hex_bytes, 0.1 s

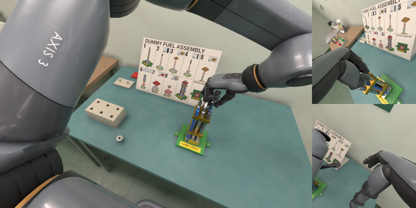R 409 132 242, -25 97 5, 22 0 98, 96, tips 17 -13 122, 29 106 123, 6 107 125, -18 107 121. L 191 319 306, -4 100 2, 73 4 -68, 5, tips 16 -33 124, 24 -56 125, 6 -54 125, -14 -43 56. Base. Head 22 47. Camera 562, 0 74 68, 100 0 0

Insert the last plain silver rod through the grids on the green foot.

8008008008008008000008008008008008008008008008008008008007FE7FB784800800800E748008118008027E3800800800800800800800800800800800800
